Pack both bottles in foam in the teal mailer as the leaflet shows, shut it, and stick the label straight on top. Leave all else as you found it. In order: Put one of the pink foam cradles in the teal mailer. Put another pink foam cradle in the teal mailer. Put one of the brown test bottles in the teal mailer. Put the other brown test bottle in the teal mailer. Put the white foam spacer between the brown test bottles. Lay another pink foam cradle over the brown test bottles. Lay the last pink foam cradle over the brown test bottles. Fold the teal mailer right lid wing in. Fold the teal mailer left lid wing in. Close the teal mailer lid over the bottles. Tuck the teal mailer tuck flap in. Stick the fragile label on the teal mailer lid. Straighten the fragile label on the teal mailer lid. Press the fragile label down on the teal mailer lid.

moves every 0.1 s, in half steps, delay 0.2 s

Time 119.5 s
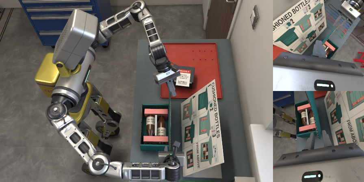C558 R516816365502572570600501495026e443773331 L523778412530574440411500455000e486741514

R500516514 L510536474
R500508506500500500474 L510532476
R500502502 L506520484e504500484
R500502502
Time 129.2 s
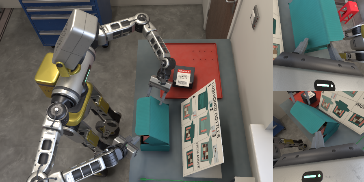C558 R477807376543563565584499446000e386767312 L499821429463572441410488541067e486772525

R491514576490474508500 L498514512
R495520570492478506500e572504503
R501528554494488504500e556500503
R509536536
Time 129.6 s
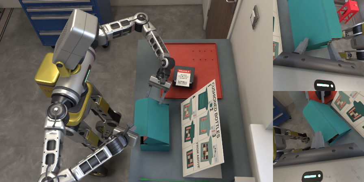C558 R475809390529569567592500460000e400768312 L498823431464572441410488541067e485773527

R516546518500500500500
R520552504
R522542498
R520526498
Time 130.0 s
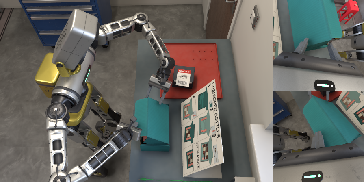C558 R477818395527569566592500462000e407771313 L498823431464572441410488541067e485773527

R522516498 L498504502
R522512498
R520508498 L498506502
R516506498
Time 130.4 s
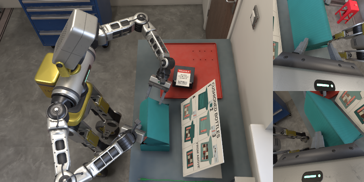C558 R481823395527570567592500462000e411773314 L498823431464572441410488541067e485773527

R512506498 L496506502
R510504498
hold
hold
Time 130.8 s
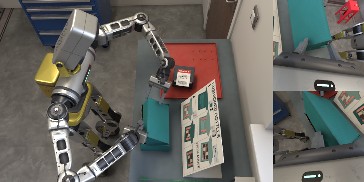C558 R484824395527570567592500462000e413773314 L498823431464572441410488541067e485773527

R502500498
hold
R500502498 L496508502
R496514500 L490514502
R492526500 L486520504
R492524500 L486520504
